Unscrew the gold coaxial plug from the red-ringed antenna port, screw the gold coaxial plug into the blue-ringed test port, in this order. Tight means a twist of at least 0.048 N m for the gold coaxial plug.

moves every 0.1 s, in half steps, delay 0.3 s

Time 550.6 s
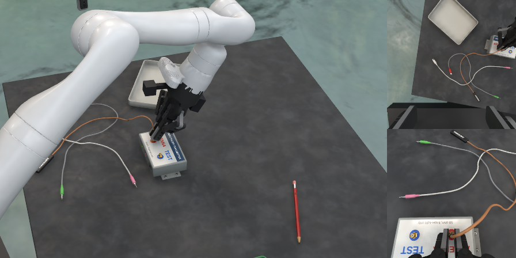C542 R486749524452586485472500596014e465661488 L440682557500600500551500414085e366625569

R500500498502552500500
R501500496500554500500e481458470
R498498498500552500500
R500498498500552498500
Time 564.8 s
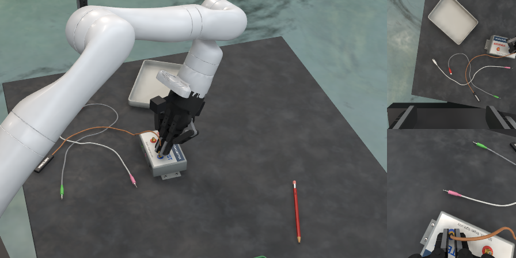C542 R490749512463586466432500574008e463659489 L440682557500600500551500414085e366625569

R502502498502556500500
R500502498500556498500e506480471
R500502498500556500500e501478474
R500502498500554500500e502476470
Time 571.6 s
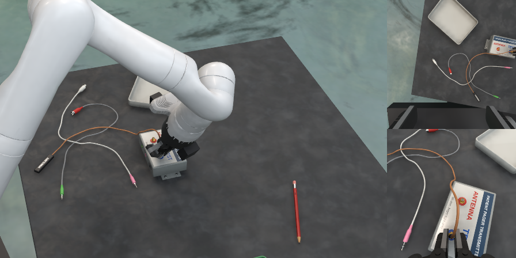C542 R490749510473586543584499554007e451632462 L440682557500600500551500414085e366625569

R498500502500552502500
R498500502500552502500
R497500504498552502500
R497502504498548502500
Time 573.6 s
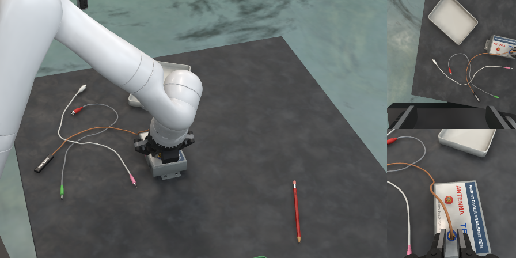C542 R489749510486587547596500529015e442626459 L440682557500600500551500414085e366625569

R502502502500448502500
R504502503500448502500
R502500502500446500500
R502500502500446500500
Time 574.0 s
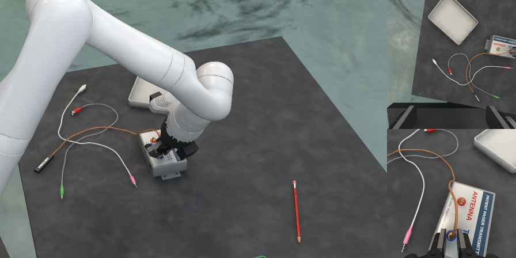C542 R490749510468587538577500564015e452633463 L440682557500600500551500414085e366625569

R502502502500448502500
R501502504500448502500
R499500504500448500500
R499502504500448500500
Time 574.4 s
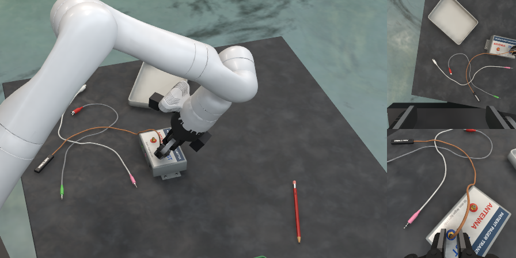C542 R491749510456587522545500589015e460641468 L440682557500600500551500414085e366625569

R499502504500448500500
R499502504500446500492
R499500504500446500500
R500502502498452500500
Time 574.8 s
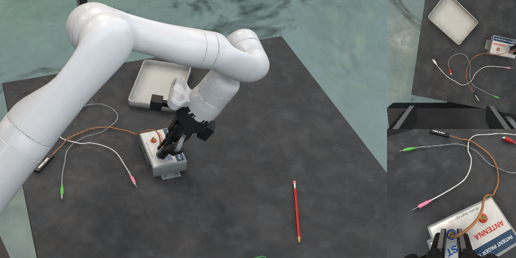C542 R491749511450587503506500600015e465649474 L440682557500600500551500414085e366625569

R497500504498472500500
R498500500500498500500
R500500500500524500500
R500500498500542500500
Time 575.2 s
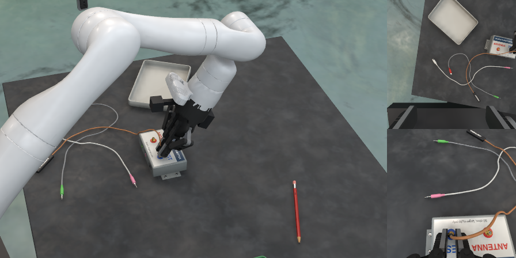C542 R491749511453587484469500595008e467656481 L440682557500600500551500414085e366625569

R498500498500550500497
R498500498500554500500
R498500500500554502500
R498500500500554502500
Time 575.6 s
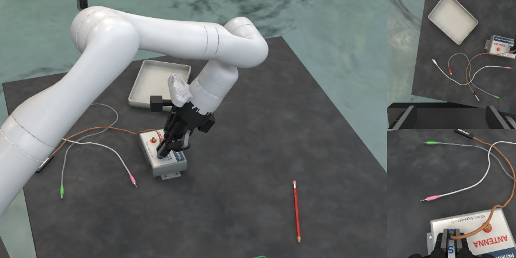C542 R491749511451587495490500600008e467653478 L440682557500600500551500414085e366625569

R498500500498554502500
R498500500498554500500e471466482
R498500500500552500500
R498500500500552500500
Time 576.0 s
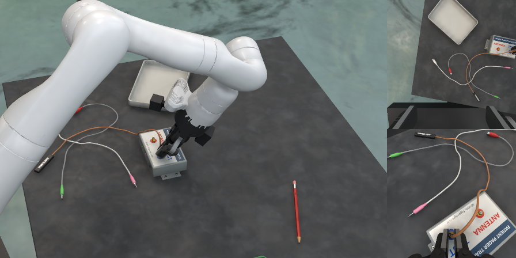C542 R491749510454587519537500593007e463644469 L440682557500600500551500414085e366625569

R498500500498554502500
R498500502498554502500
R496500501500552502500
R496500501500552502500
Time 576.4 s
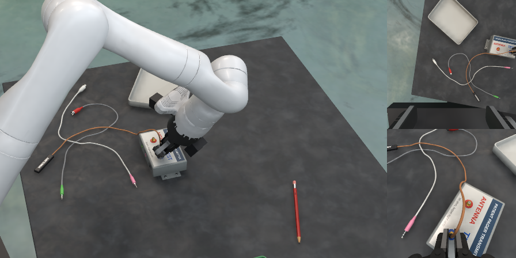C542 R490749510464587535568499573007e457637465 L440682557500600500551500414085e366625569

R496500501498552502500
R496500501498552502500
R497500504500552502500
R497500504500552502500
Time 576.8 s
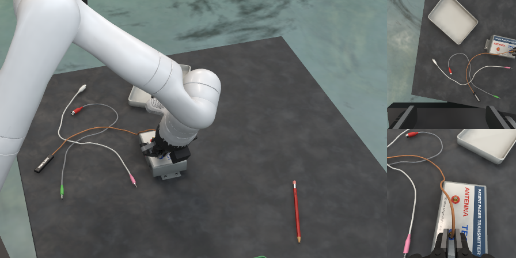C542 R490749509481586547592499539007e448630460 L440682557500600500551500414085e366625569

R497500504500552502500
R497500504500548502500
R497500504500530502500
hold
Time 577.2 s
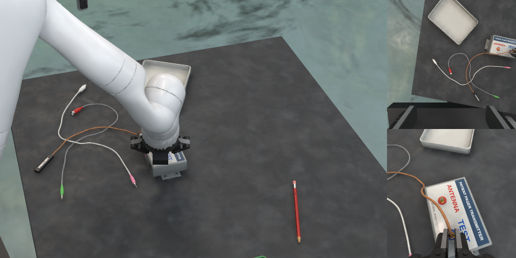C542 R489749509504586550600499494007e434622456 L440682557500600500551500414085e366625569

hold
R500500502500496502507
hold
R500500502500494500500
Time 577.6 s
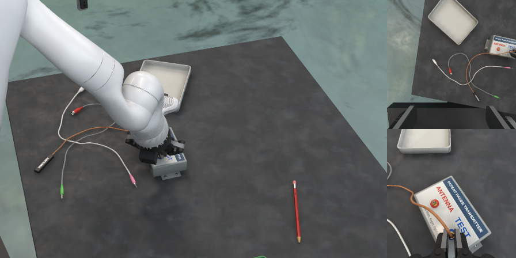C542 R489749509511586549598500479007e430621456 L441682557500600500551500414085e366625569

R500500502500490500500
R500500502500484500500
R502502500500470500500
R504500499500454500500
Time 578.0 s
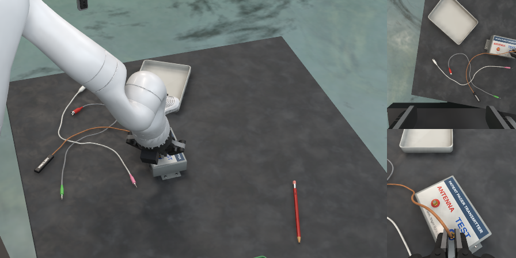C542 R489749509509587549598500483008e431621456 L440682557500600500551500414085e366625569

R506500499500448500500
R504500499500448500500
R504502501500446500500
R504502501500446502500
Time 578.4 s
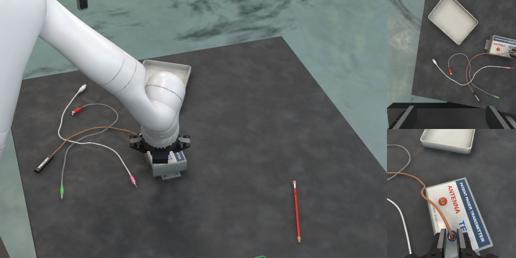C542 R489749510496587550600500509015e437624457 L440682557500600500551500414085e366625569

R502502500500448502500
R502500500502448500500e544534523
R502500502502446500500
R504502503500446502500
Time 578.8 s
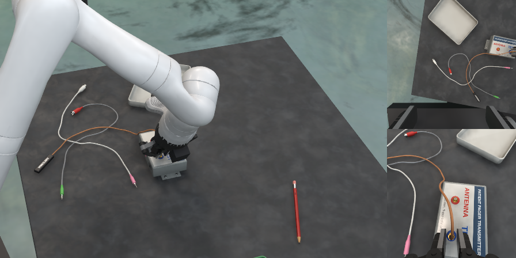C542 R490749510476587543588500548015e447629460 L440682557500600500551500414085e366625569

R503502505500448502500
R502502502500448500500
R500500502500448500500
R501500504500448500500
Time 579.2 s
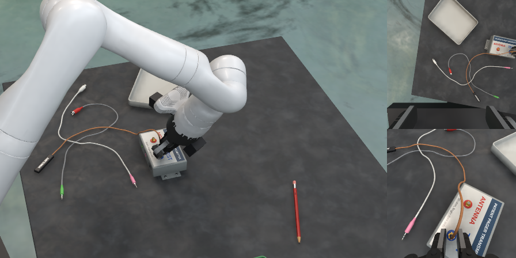C542 R490749510461587531562500579015e457637465 L440682557500600500551500414085e366625569

R501502504500448500500
R499502504500446500500
R499502504498446502500
R499502506498448502492
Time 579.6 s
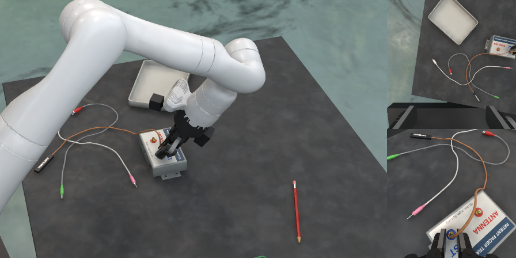C542 R491749510452587514526499596015e463645470 L440682557500600500551500414085e366625569

R499502504500448500500
R500500502500452500500
R497500504500472500500
R498502500498498500500
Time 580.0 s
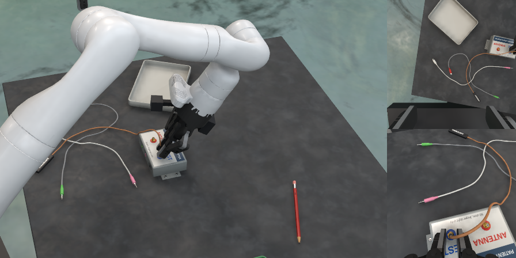C542 R491749511451587491481500598015e467654479 L440682557500600500551500414085e366625569

R500500498500524500500
R500500500500542500500
R500500498500550500500
R500500498500554500497
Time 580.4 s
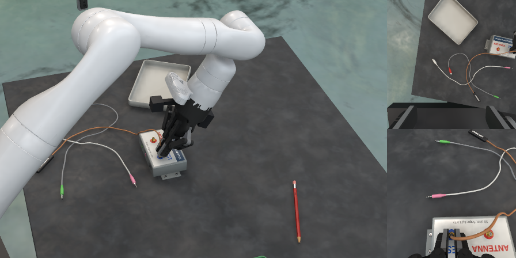C542 R491749511451587488476500597008e467655480 L440682557500600500551500414085e366625569

R498500500500554500500
R498500500500554500500
R498500500500554500500
R498500500498554502500
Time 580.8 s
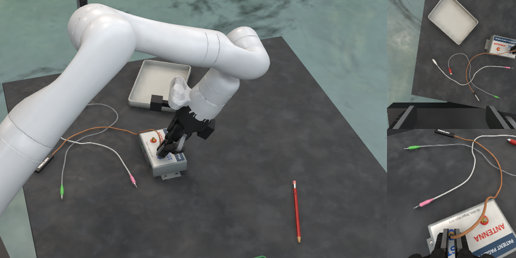C542 R491749511450587506511500599008e466650474 L440682557500600500551500414085e366625569

R498500500498552502500
R498500500500552502500
R498500500500554500500
R498500500498554500500e457468490
